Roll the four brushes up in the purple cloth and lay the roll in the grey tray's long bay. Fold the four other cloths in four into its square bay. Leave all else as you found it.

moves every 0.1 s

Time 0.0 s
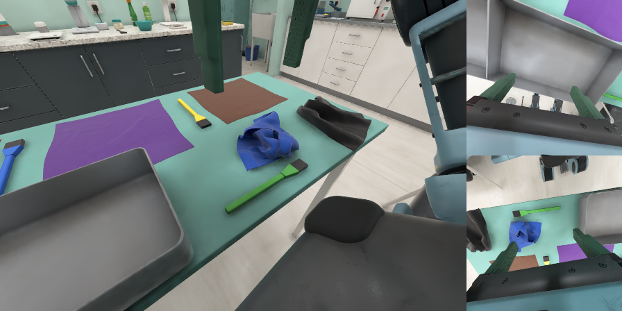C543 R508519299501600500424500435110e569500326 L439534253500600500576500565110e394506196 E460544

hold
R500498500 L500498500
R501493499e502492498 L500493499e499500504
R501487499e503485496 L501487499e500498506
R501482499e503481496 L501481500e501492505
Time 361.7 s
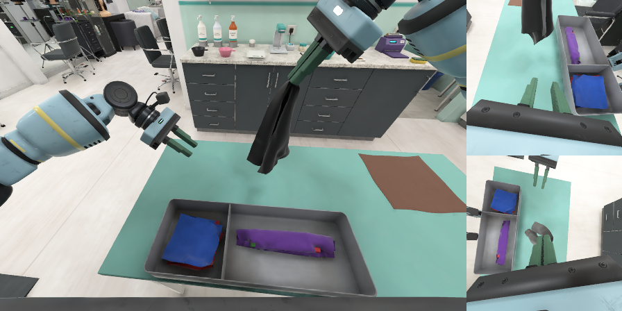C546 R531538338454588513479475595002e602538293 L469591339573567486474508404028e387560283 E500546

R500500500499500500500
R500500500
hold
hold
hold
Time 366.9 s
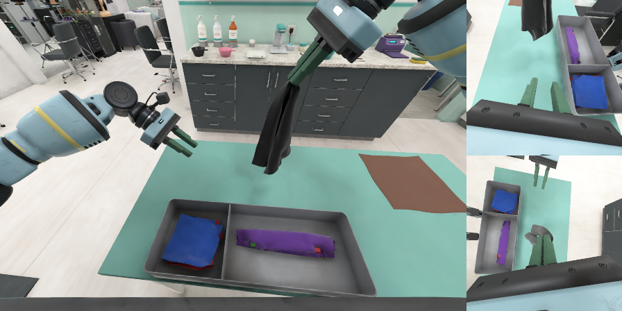C546 R532538338454588513479476595002e602538293 L469591339573567486474508404028e387560283 E500546

L508500499498501497500
L517501499497503494500
L527502499495504491500
L533502499494504489503e521512511
L535502498493504488500
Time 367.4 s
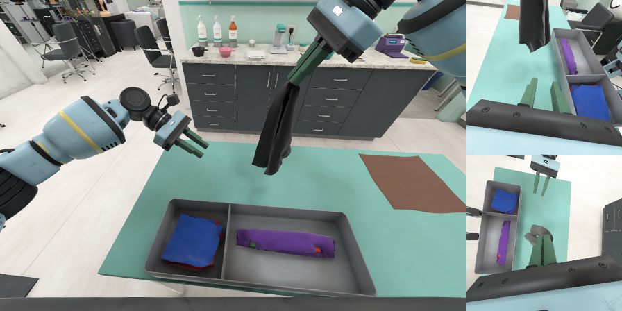C546 R532538338454588513479476595002e602538293 L480592339580556478470505405029e394565286 E500546

L535501498493504488500
L535501499493505488500
L534502499494505489500
L531502499494504490500
L527501498495503491500e525510505
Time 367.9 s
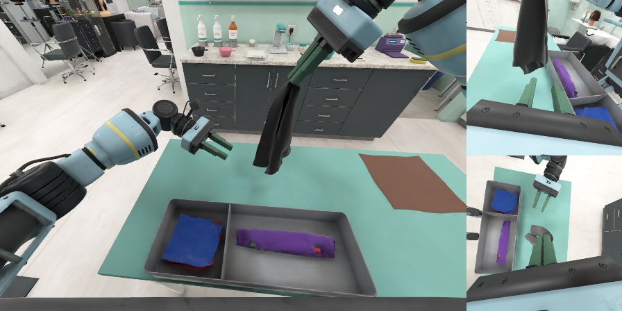C546 R532538338454588513479476595002e602538293 L498592338587535465462501407031e410573292 E500546

L520500499496502492500e519506504
L514500500497501495500
L507501500
L502500500500500499500
hold
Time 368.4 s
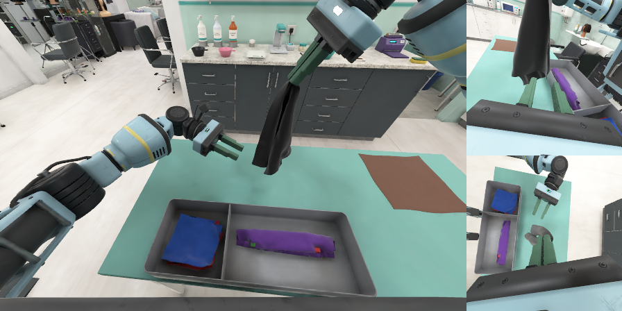C546 R532538338454588513479476595002e602538293 L505593338589526462460500408031e416575293 E500546

hold
hold
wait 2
L504500498
L508501495
L513502493
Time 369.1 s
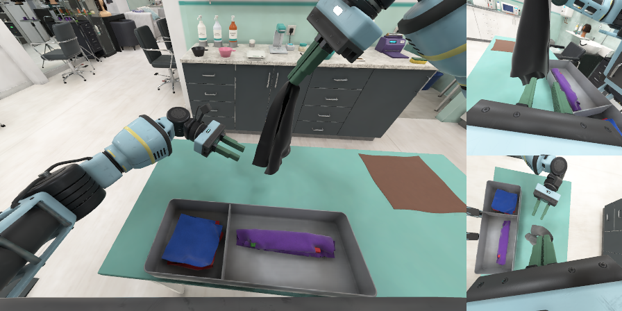C546 R532538338454588513479476595002e602538293 L506593337589526462460500408031e417576293 E500546

L515503492
L517503491
L517503490
L515502491
L512502493
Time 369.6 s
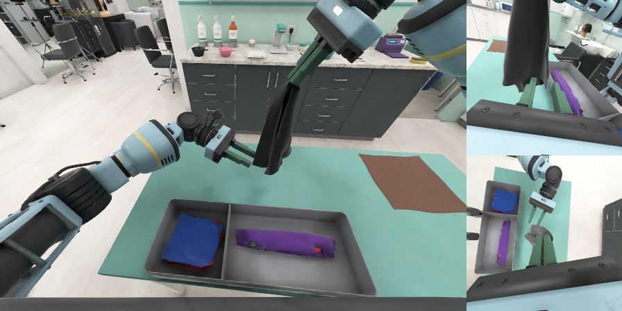C546 R532538338454588513479476595002e602538293 L515594332589526462460500408031e419578292 E500546

L510502495
L507501496
hold
L501500499
hold
hold
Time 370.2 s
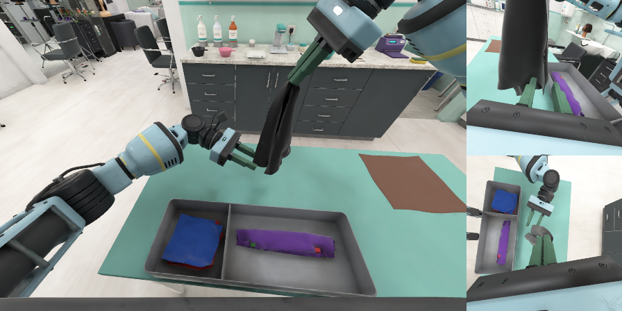C546 R532538338454588513479476595002e602538293 L518595331589526462460500408031e420579292 E500546

L500500500500501500494
hold
L500499500500500500500
L500500500500500500494
hold
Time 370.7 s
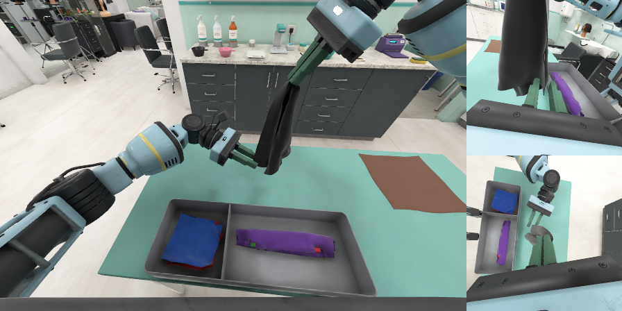C546 R532538338454588513479476595002e602538293 L518595331588526461460500408019e420579292 E500546

L500500500500500500497
hold
L500500500500500500494
hold
L500500500500500500497
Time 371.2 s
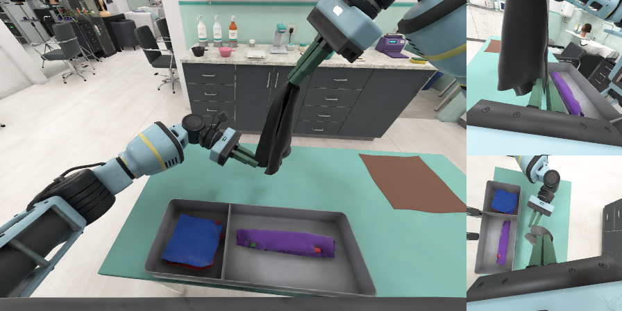C546 R532538338454588513479476595002e602538293 L518595331588526461460500408010e421579292 E500546

hold
L500500500500500500497
hold
hold
hold
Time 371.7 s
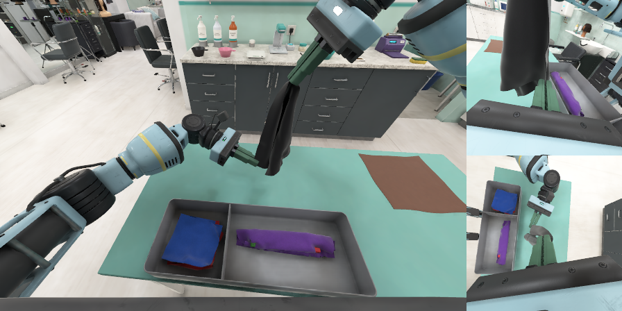C546 R532538338454588513479476595002e602538293 L518595331588526461460500408002e421579292 E500546

hold
L500500500500500500504
hold
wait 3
R499500500 L494495501502498502500e488492501
R498500500 L486490502505496505500
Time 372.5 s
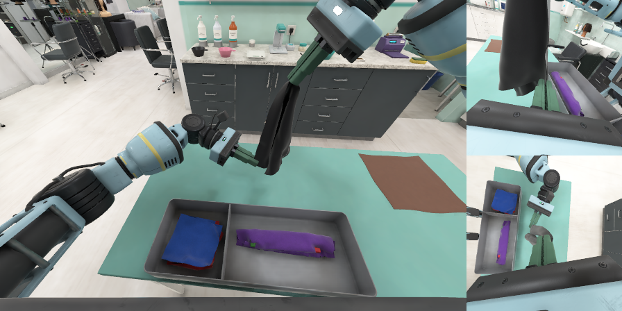C546 R531538338454588513479476595002e602538293 L517594331589527462461501408002e419578292 E500546

R497500500 L477486503507494508500
R496500501499501499500 L473483504508493510500
R496501502499502499500 L472481506509492511500
R495501503499502499500 L472480507508493512500
R494501503499502499500 L471481507506494512500e477468497
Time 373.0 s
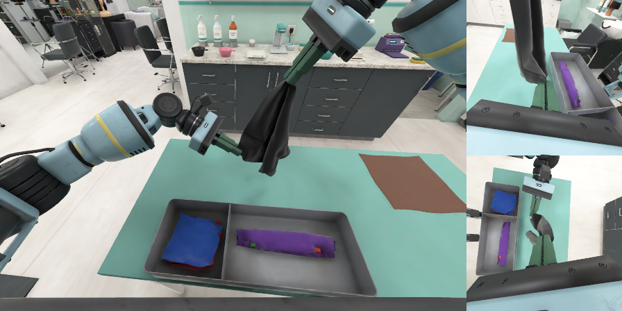C546 R529538338455589513481477596002e600537294 L503585333585548479472508404002e402566291 E500546

R494501503499503498500 L471480508505495512500
R494502504499504498500 L471480509504495513500
R493503505499504497500 L472480509503496514500
R492504506498504497500 L473479511502496514500
R492505506498505496500 L473479512501496515500
